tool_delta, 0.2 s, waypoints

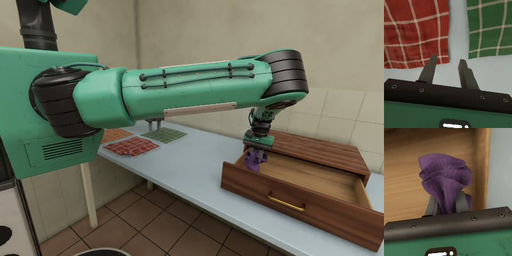R 286 360 694, -1 100 0, -83 -1 56, 22. L -217 371 1061, 1 100 0, 81 0 58, 41. Base. Camera 462, 1 31 95, 100 -4 0

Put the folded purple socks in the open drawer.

R500505536500500500499 L500500500500500500500 B500500500
